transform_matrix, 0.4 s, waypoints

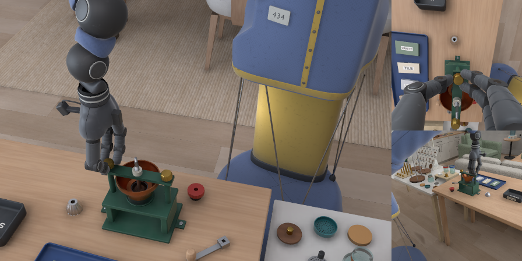R 755 -255 183, -1 0 -100, -99 -16 1, 14, tips 0 -19 175, 15 18 177, -15 17 177. Camera 1332 227 925, -68 -31 -67, -41 91 0
matrix: 0.164 -0.986 -0.006 0.755 -0.987 -0.164 -0.001 -0.255 0.000 0.006 -1.000 0.183; gripper: 0.014; thumb: 0.000 -0.019 0.175; index: 0.015 0.018 0.177; middle: -0.015 0.017 0.177

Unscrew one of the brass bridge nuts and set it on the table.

matrix: 0.830 -0.557 -0.002 0.754 -0.557 -0.830 0.000 -0.252 -0.002 0.001 -1.000 0.184; gripper: 0.000; thumb: 0.000 -0.009 0.172; index: 0.015 0.012 0.175; middle: -0.015 0.011 0.175
